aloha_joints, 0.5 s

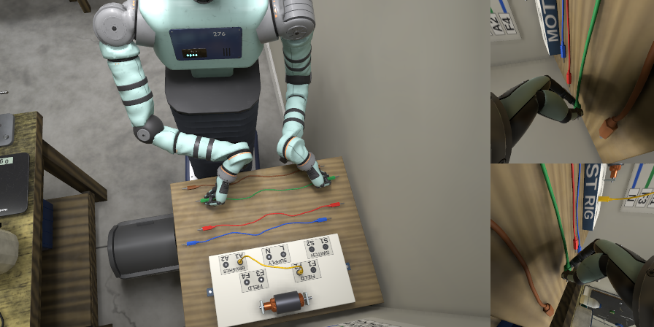R joints 43 2 -69 77 42 -142 105, 415 -36 885, 3 -70 -71, 100 4 0, 0, tips 13 31 105, 13 50 106, 6 37 53. L joints -5 12 -11 110 -14 -95 37, 364 379 884, -15 72 -68, -98 -21 -1, 1, tips 12 -29 104, 13 -48 106, 6 -37 54. Torso joints 360. Base. Camera 715 54 2032, -35 4 -94, 6 100 2
[-0.081, 0.214, -0.190, 1.924, -0.239, -1.660, 0.643, 0.01, 0.012, -0.029, 0.104, 0.013, -0.048, 0.106, 0.006, -0.037, 0.054, 0.744, 0.037, -1.203, 1.345, 0.739, -2.482, 1.833, 0.00, 0.013, 0.031, 0.105, 0.013, 0.050, 0.106, 0.006, 0.037, 0.053, 0.360, 0.000, 0.000, 0.000]

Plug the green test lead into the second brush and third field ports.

[0.082, 0.128, -0.096, 2.019, 0.011, -2.000, 0.787, 0.00, 0.014, -0.038, 0.102, 0.015, -0.040, 0.103, 0.006, -0.038, 0.054, 0.684, 0.060, -0.926, 1.564, 0.797, -2.557, 1.931, 0.00, 0.014, 0.046, 0.099, 0.016, 0.033, 0.101, 0.006, 0.038, 0.053, 0.360, 0.000, 0.000, 0.000]
